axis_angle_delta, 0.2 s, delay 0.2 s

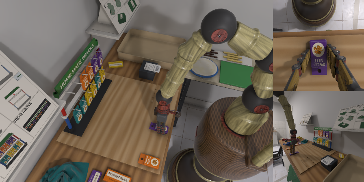R 399 33 814, -9 0 -100, 2 100 0, 47. Base. Camera 401 652 1832, 16 -63 -76, -96 -28 2

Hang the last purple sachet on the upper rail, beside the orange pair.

position: 0.3 0.1 1.7; rotation: -0.02 -1.00 -0.05 0.3; gripper: 4.4
